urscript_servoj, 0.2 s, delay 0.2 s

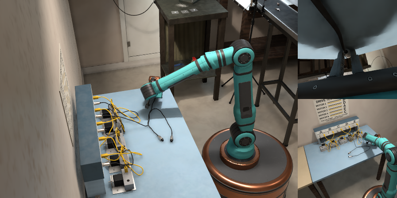R joints 16 3 115 -48 83 121, 535 -302 18, -39 -65 -65, 86 -51 0, 16. Base. Camera 1071 1379 1283, -22 -77 -59, -95 31 -4
servoj([0.2721, 0.0470, 2.0096, -0.8314, 1.4400, 2.1089])
rq_move(217)
set_base([0.000, 0.000, 0.0000])

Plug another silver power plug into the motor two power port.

servoj([0.2286, -0.0344, 1.9351, -0.7611, 1.4003, 2.1181])
rq_move(254)
